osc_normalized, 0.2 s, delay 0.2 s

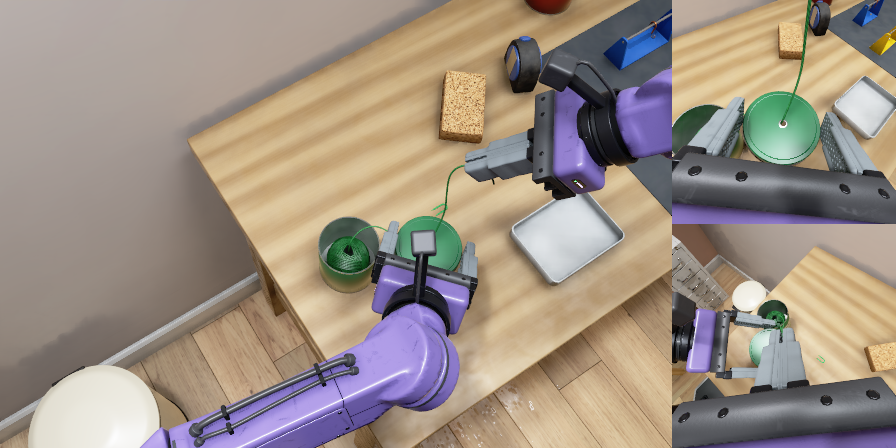R 486 -249 263, 45 56 -70, 78 -62 1, 1. L 472 -194 135, 58 -58 -56, -72 -69 -4, 83. Camera 269 54 892, 34 -20 -92, -50 -86 0

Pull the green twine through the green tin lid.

[0.000, 0.000, 0.000, 0.000, 0.000, 0.000, 0.89, 0.000, 0.000, 0.000, 0.000, 0.000, 0.000, -0.55]
